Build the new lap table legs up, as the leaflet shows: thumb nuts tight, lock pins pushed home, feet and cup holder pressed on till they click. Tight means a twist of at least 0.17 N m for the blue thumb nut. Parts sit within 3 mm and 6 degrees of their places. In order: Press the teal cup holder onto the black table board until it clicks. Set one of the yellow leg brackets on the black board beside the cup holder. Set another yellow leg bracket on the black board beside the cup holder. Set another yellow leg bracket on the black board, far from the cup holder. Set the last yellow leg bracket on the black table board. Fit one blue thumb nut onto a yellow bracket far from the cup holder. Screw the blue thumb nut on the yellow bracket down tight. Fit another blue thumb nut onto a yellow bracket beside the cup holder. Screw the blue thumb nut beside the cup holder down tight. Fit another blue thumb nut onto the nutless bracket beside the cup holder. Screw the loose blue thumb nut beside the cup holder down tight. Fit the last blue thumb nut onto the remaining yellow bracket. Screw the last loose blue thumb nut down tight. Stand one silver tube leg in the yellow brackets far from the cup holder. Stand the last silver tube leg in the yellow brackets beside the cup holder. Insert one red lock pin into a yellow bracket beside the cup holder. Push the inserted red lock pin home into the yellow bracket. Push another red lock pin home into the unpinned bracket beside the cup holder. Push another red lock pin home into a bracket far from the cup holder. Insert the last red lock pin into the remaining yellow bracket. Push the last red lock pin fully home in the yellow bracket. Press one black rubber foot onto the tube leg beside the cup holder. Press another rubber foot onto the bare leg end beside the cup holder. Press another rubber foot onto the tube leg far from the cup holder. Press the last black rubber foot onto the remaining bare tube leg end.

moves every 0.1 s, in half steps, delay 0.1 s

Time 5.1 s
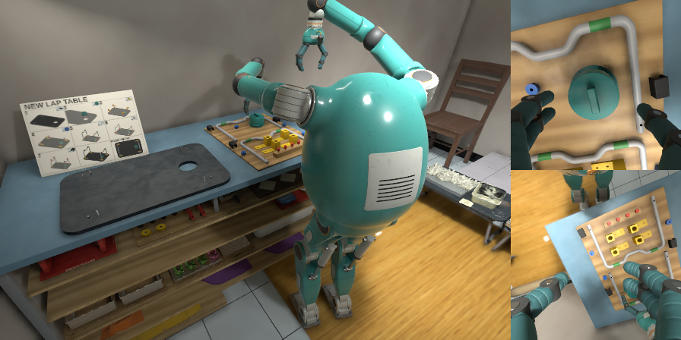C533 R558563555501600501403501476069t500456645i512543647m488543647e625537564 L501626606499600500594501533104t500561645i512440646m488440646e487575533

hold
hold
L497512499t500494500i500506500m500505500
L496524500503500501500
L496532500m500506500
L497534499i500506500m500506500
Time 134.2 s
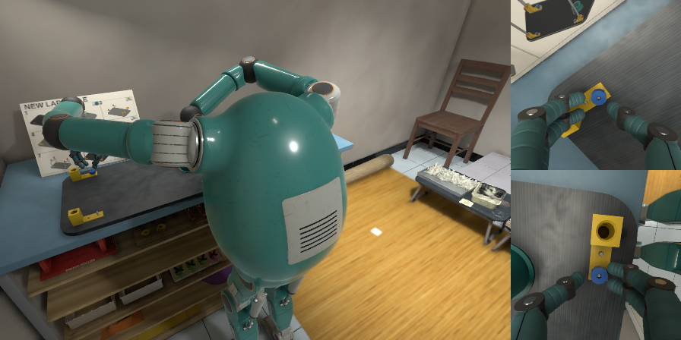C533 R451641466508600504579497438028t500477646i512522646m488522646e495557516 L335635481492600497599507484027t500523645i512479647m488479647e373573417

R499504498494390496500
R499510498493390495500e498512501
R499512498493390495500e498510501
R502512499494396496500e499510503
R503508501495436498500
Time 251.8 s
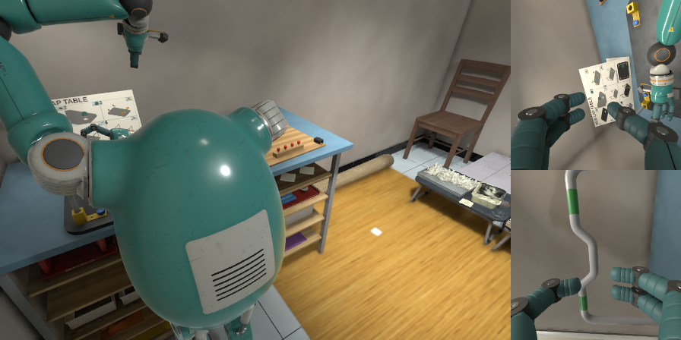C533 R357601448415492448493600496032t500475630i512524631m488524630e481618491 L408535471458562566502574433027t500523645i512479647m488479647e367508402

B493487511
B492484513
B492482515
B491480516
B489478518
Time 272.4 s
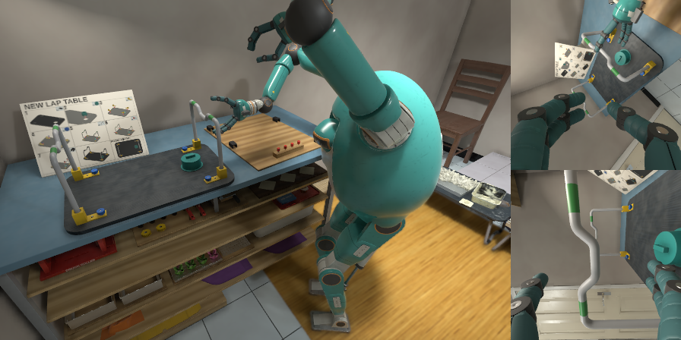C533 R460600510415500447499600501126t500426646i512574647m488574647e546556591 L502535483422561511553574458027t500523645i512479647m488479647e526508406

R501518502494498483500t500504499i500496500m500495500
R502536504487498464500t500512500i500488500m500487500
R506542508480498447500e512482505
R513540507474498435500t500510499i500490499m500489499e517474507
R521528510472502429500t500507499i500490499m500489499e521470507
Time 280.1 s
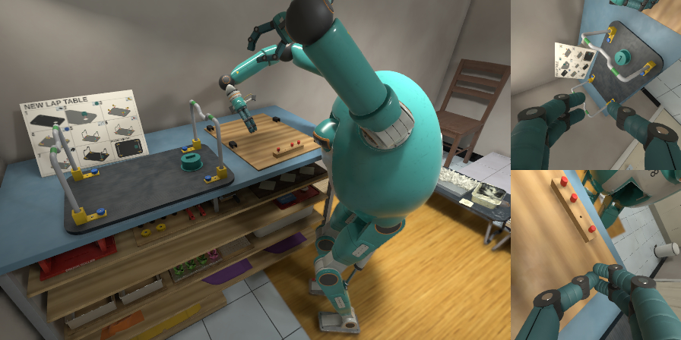C533 R496622529549574453501446416000t500495645i512505646m488504646e534549577 L502535483422562511553574458027t500523645i512479647m488479647e527508406

B484506500
B474510500
B464514500
B455516499
B449518499
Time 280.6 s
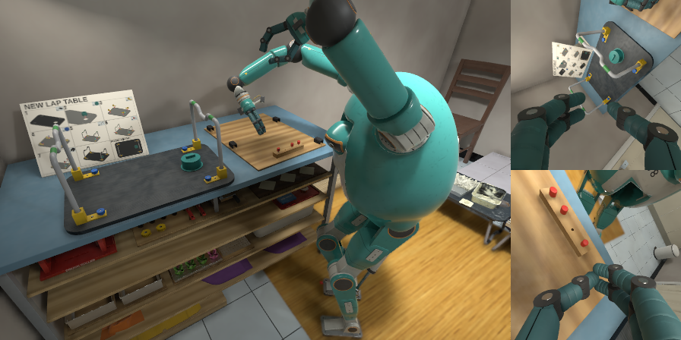C533 R511622521549574453500446416000t500495645i512505646m488504646e549549569 L516535475422562511553574458027t500523645i512479647m488479647e541508398

B443521500
B440522500
B438523500
B439522499
B440522499
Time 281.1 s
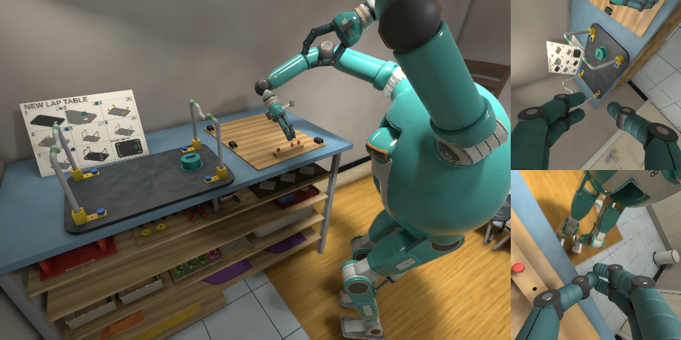C533 R539622507548574453500446416000t500495645i512505646m488504646e574549556 L544535460422561511553574458027t500523645i512479647m488479647e566508385

B443521500
B447519500
B454517500
B462514500
B470511500
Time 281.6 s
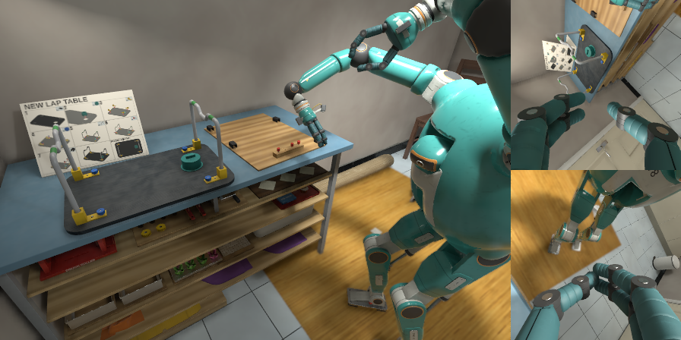C533 R569622491548574453500446416000t500495645i512505646m488504646e606549539 L574535445422561511552574458027t500523645i512479647m488479647e598508368

B480507499
B490504499
hold
hold
hold
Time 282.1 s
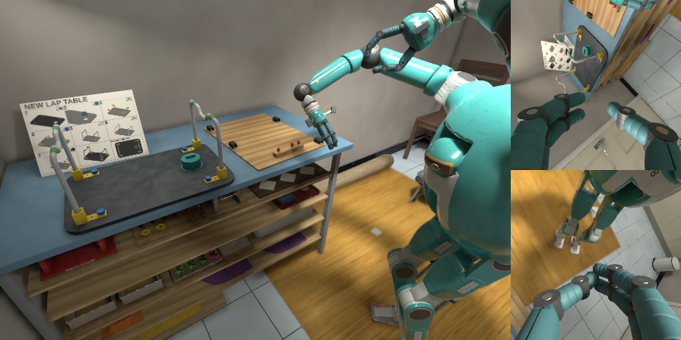C533 R573622489548574453500446416000t500495645i512505646m488504646e612549536 L578535443422562511552574458027t500523645i512479647m488479647e603508365

hold
hold
hold
hold
R500504500498498501500
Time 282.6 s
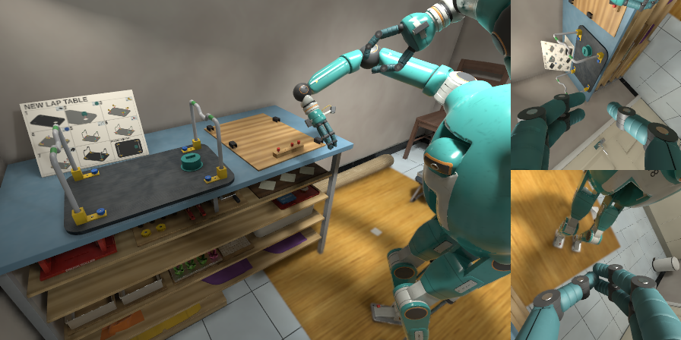C533 R573622489548574453500446416000t500495645i512505646m488504646e612549536 L578535442422562511552574458027t500523645i512479647m488479647e603508365

R508522494495488503500t500499500i500501500m500500499
R515544486489478505500t500493500i500507500m500507500
R524574477483464511500t500486501i500513501m500514501
R531594473476452514500t500485501i500514501m500515501
R538606468474446515500
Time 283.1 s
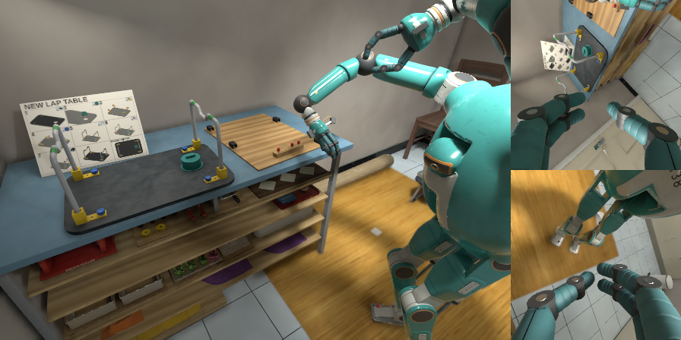C533 R579637484555571457526436427013t500484646i512514647m488515647e608559534 L578535442422562511553574458027t500523645i512479647m488479647e603508365

R539610465472444516500
R539612465472442516500
R537612466472442516500
R539612465472442516500e485574456
R539610467470444517500e489570454
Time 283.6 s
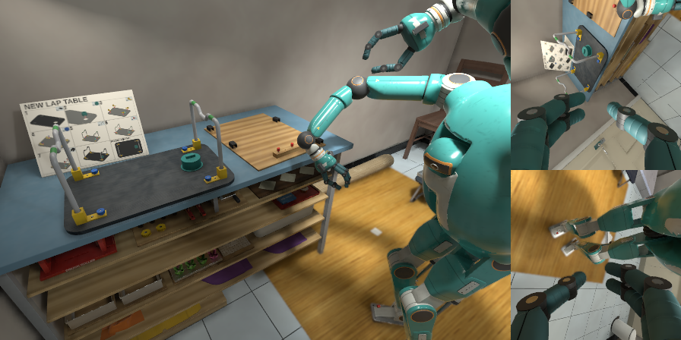C533 R590668475565570471564429472024t500479646i512520647m488520647e602581524 L578535443422562511552574458027t500523645i512479647m488479647e603508365

R539610467470444517500
R541610466473444518500
R541610466473444518500
R539612465473442518500
R539612465472442516500
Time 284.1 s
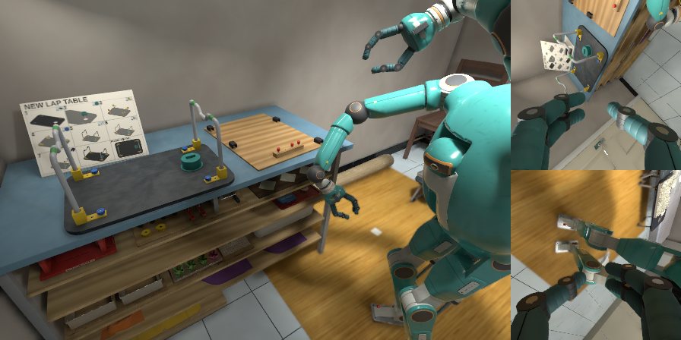C533 R601698466566574488574439530024t500479646i512520647m488520647e602603510 L579535443422562511552574458027t500523645i512479647m488479647e603508365

R541610466472444516500
R544612467471444519500
R542610468471444519500
R539604470472446516500
R535596471476450514500
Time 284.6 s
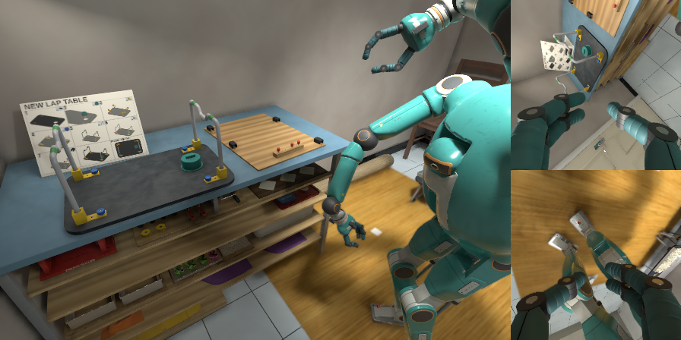C533 R612728457558581500551464578024t500479646i512520647m488520647e612624492 L579535443422562511552574458027t500523645i512479647m488479647e603508365

R530576479482460513500
R520552486487472511500
R508526494494486505500
hold
hold
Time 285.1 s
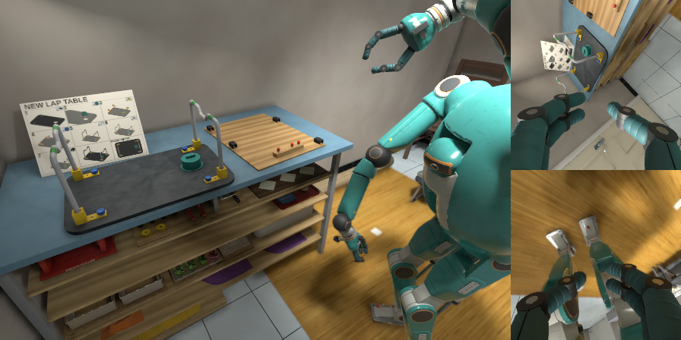C533 R616740453552585503534476591024t500479646i512520647m488520647e619632483 L579535442422561511552574458027t500523645i512479647m488479647e603508365

R500500500 L500500500
R500502500
R504508500499500498500e496506502 L497508499e490512503
R510518497e489518510 L494522501499500498500e475528508
R510530497499500498500e480530519 L492534502498500496500e463544512
R504536498e470536526 L495538503e462552514
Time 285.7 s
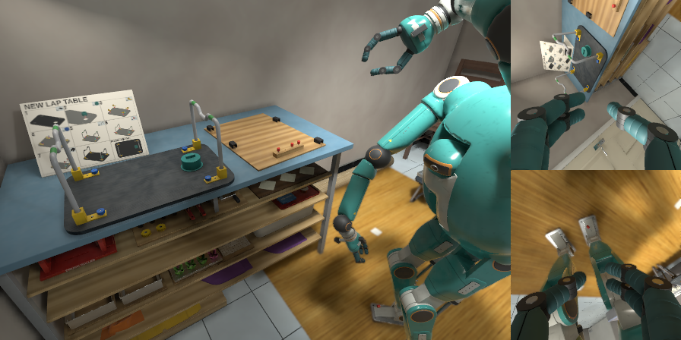C533 R618743453553585503534475591024t500479646i512520647m488520647e618635485 L578538443423563511553573458027t500523645i512479647m488479647e598514367

R500544500500500500500e471544523 L498544501500500500500e463558516
R498548501e477550516 L502546499e467558514
R498546501500500500500e478546515 L502544499e471554514
R497542499e479544517 L503540501e478550513
R496540500e479544517 L503538501e480550514
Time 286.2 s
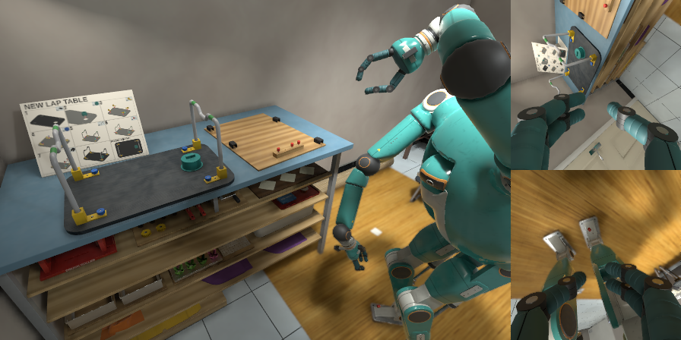C533 R619756453554584503534475591024t500479646i512520647m488520647e612648490 L577551443423563511554573458027t500523645i512479647m488479647e590529370

R496538500e479542517 L502538499e484550512
R496538500e481542516 L502538499e486548512
R497538499e485542514 L502538499e487546511
R496540502e487542511 L503540501e491542509
R498538501501500502500e489540510 L503538501e496538504
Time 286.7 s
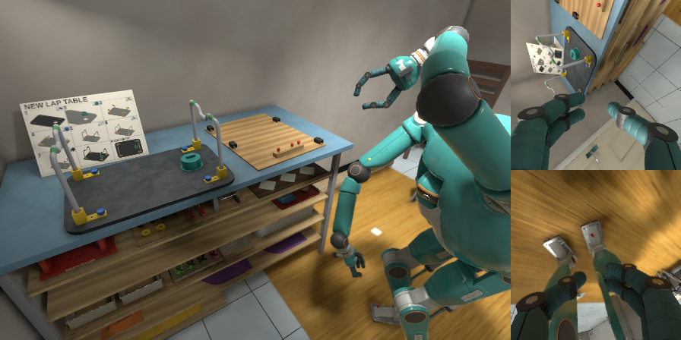C533 R618767453554584503534475591024t500479646i512520647m488520647e607660494 L577562443423563511553573458027t500523645i512479647m488479647e586543373

R498540501e493542508 L502538499e496536502
R497538499e492540506 L500536500e496536502
R497538499e494540505 L500538500e496536502
R498540501e496542504 L500540500e496534502
R498540501e495540507 L502538499501500502500e498534501
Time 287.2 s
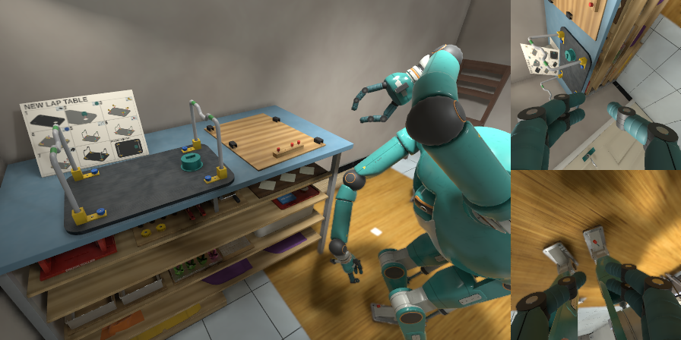C533 R617777453553585503534475591024t500479646i512520647m488520647e606669495 L578572443423563511553573458027t500523645i512479647m488479647e585551374

R498540501e494542505 L502540499e498536501
R498542501e497544504 L500542500e496536502
R498542501e499544503 L501542502e497536504
R497540499e496542504 L501540502e497534504
R497540499e494542505 L500540500e496536502
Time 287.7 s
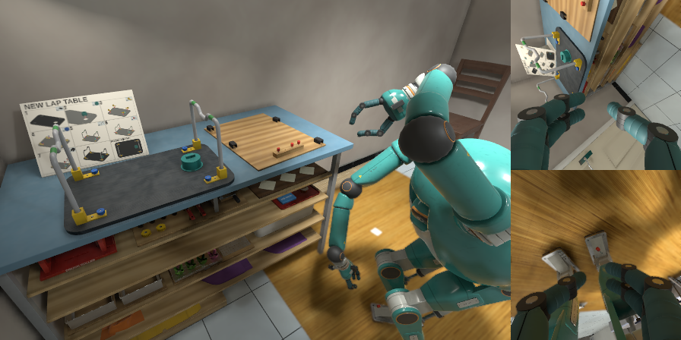C533 R617789453553585503534475591024t500479646i512520647m488520647e605683496 L578584443422562511553574458027t500523645i512479647m488479647e584562374

R498542501e495542507 L502540499e496536502
R498538501501500502500e493540513 L502536499e497534504
R498528501e488534517 L502526499e499530503
R497518499e493524513 L502518499e501520502
R496508500
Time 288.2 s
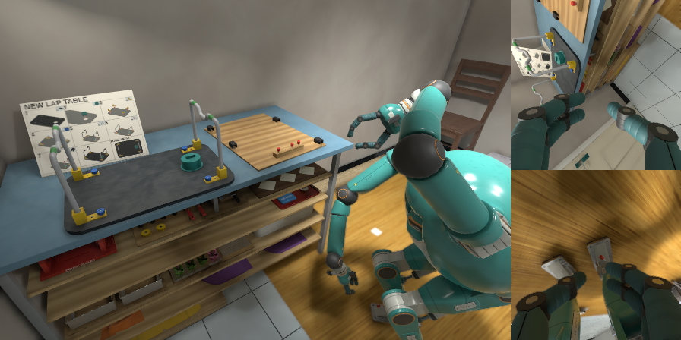C533 R616799454552585503534475591024t500479646i512520647m488520647e602693499 L578593442422562511553574458027t500523645i512479647m488479647e584571375

hold
hold
L500502500
hold
hold
hold
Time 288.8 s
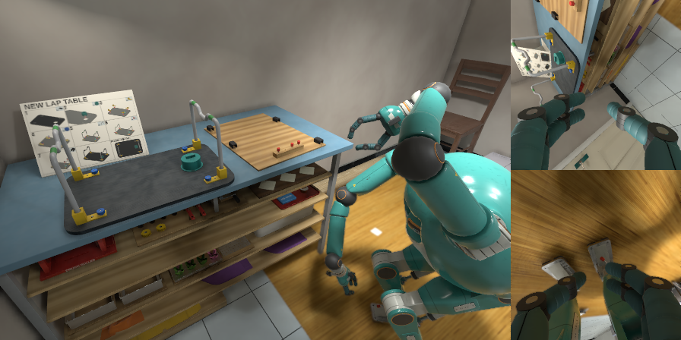C533 R616799453552585503534475591024t500479646i512520647m488520647e603693499 L579593442422562511553574458027t500523645i512479647m488479647e584571374

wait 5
R503510501e503512505 L498510501e496508502
R504526500e505532511 L494528501e492526502
R504540500e504550512 L487548502499500498500e484546504
R502544499e501554511 L483558502500500496500e479556504
R498540501e498550514 L483556502500500496500e479554504
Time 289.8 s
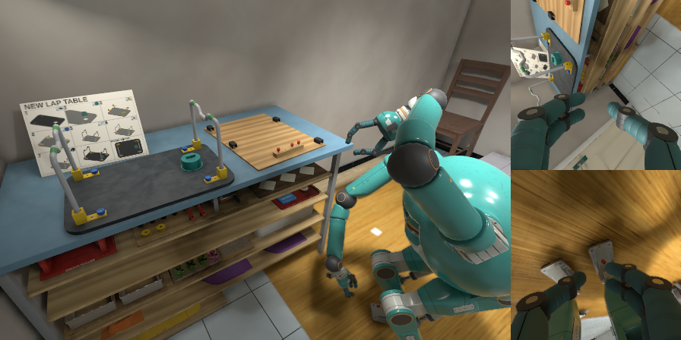C533 R617804453553585503534475591024t500479646i512520647m488520647e603700500 L577600443423563511553573458027t500523645i512479647m488479647e582576375

R496528502e498538514 L487540502e485542501
R494512501e500518509 L494518501499500498500
Re504504503 L500502500
hold
hold
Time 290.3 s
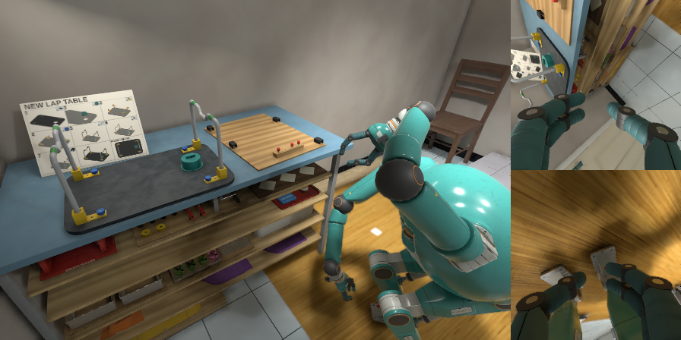C533 R616810454552585503534475591024t500479646i512520647m488520647e604708503 L575608443424564511555572458027t500523645i512479647m488479647e579585375

hold
R522508500497496499500t500502499i500498499m500498499
R545516500496494497500t500505499i500496499m500496499
R558522500496492496500t500502500i500498500m500498500
R562522498494490496500t500503499i500498499m500498499
